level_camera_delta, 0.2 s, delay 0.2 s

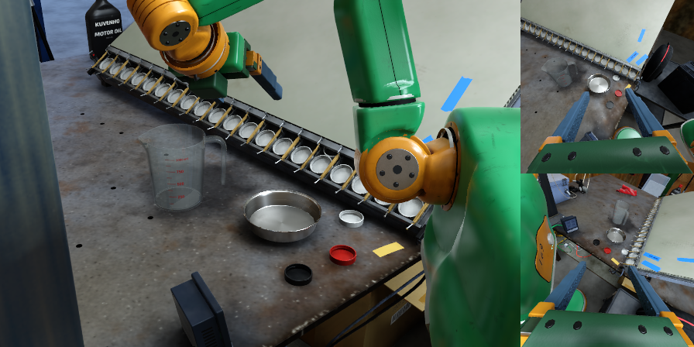R 425 313 713, -72 60 34, 35 -12 93, 80. L -14 273 717, 33 61 72, 94 -18 -27, 68. Camera 640, 1 48 88, 100 -2 0

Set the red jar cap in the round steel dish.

R501500500 L527548528491516507500
